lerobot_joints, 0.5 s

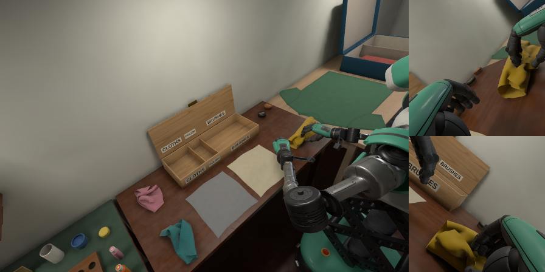R joints -4 26 -39 132 -38 -51 50, 429 -51 845, 56 9 -82, 81 13 57, 24, tips 15 28 124, 21 66 126, 4 66 125, -12 67 122, -28 68 109. L joints 99 78 -123 127 -16 -6 88, 443 139 870, 32 -34 -88, -60 65 -47, 70, tips 15 -4 124, 21 -89 125, 4 -89 125, -13 -90 122, -28 -92 108. Torso joints 236. Base. Camera 17 835 1692, 66 -39 -65, -61 -78 -15
{"right_j1.pos": -4.4, "right_j2.pos": 25.9, "right_j3.pos": -38.9, "right_j4.pos": 132.4, "right_j5.pos": -37.6, "right_j6.pos": -51.3, "right_j7.pos": 50.4, "right_grip.pos": 25, "right_thumb_x.pos": 14.9, "right_thumb_y.pos": 27.6, "right_thumb_z.pos": 124.0, "right_index_x.pos": 21.1, "right_index_y.pos": 66.2, "right_index_z.pos": 125.6, "right_middle_x.pos": 3.9, "right_middle_y.pos": 66.4, "right_middle_z.pos": 125.2, "right_ring_x.pos": -12.3, "right_ring_y.pos": 67.1, "right_ring_z.pos": 122.1, "right_little_x.pos": -28.0, "right_little_y.pos": 68.2, "right_little_z.pos": 109.1, "left_j1.pos": 99.3, "left_j2.pos": 78.5, "left_j3.pos": -123.1, "left_j4.pos": 127.5, "left_j5.pos": -15.6, "left_j6.pos": -5.8, "left_j7.pos": 87.9, "left_grip.pos": 73, "left_thumb_x.pos": 14.9, "left_thumb_y.pos": -4.4, "left_thumb_z.pos": 124.3, "left_index_x.pos": 21.2, "left_index_y.pos": -88.9, "left_index_z.pos": 125.5, "left_middle_x.pos": 3.9, "left_middle_y.pos": -89.3, "left_middle_z.pos": 125.3, "left_ring_x.pos": -12.9, "left_ring_y.pos": -89.7, "left_ring_z.pos": 121.7, "left_little_x.pos": -27.6, "left_little_y.pos": -91.7, "left_little_z.pos": 108.3, "t1.pos": 235.8, "forward.pos": 0.0, "left.pos": 0.0, "turn_left.pos": 0.0}

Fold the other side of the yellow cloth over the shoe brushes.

{"right_j1.pos": -4.8, "right_j2.pos": 26.1, "right_j3.pos": -39.0, "right_j4.pos": 130.8, "right_j5.pos": -39.0, "right_j6.pos": -49.8, "right_j7.pos": 52.2, "right_grip.pos": 25, "right_thumb_x.pos": 15.0, "right_thumb_y.pos": 27.3, "right_thumb_z.pos": 124.0, "right_index_x.pos": 21.0, "right_index_y.pos": 65.9, "right_index_z.pos": 125.6, "right_middle_x.pos": 3.9, "right_middle_y.pos": 66.5, "right_middle_z.pos": 125.2, "right_ring_x.pos": -12.3, "right_ring_y.pos": 67.1, "right_ring_z.pos": 122.1, "right_little_x.pos": -28.0, "right_little_y.pos": 68.4, "right_little_z.pos": 109.1, "left_j1.pos": 99.3, "left_j2.pos": 78.5, "left_j3.pos": -123.1, "left_j4.pos": 127.5, "left_j5.pos": -15.6, "left_j6.pos": -5.8, "left_j7.pos": 87.9, "left_grip.pos": 73, "left_thumb_x.pos": 14.9, "left_thumb_y.pos": -4.1, "left_thumb_z.pos": 124.3, "left_index_x.pos": 21.2, "left_index_y.pos": -89.1, "left_index_z.pos": 125.5, "left_middle_x.pos": 3.9, "left_middle_y.pos": -89.5, "left_middle_z.pos": 125.4, "left_ring_x.pos": -12.8, "left_ring_y.pos": -89.9, "left_ring_z.pos": 121.7, "left_little_x.pos": -27.6, "left_little_y.pos": -91.7, "left_little_z.pos": 108.3, "t1.pos": 235.7, "forward.pos": 0.0, "left.pos": -0.1, "turn_left.pos": 0.0}
